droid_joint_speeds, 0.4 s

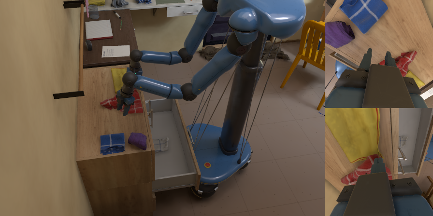R joints -6 17 90 -1 -99 96, 561 -165 852, 13 0 -99, -99 0 -13, 1. L joints -8 30 83 -2 -99 43, 648 142 932, 24 0 -97, 56 -82 14, 40. Torso joints 691. Base. Camera 643 1333 2124, -13 -70 -71, -98 17 1

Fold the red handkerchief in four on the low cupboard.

[0.00, 0.00, 0.00, 0.00, 0.00, 0.00, 0.99, 0.02, -0.05, 0.03, 0.08, 0.00, -0.54, 0.70, 0.000, 0.000, 0.000, 0.000]
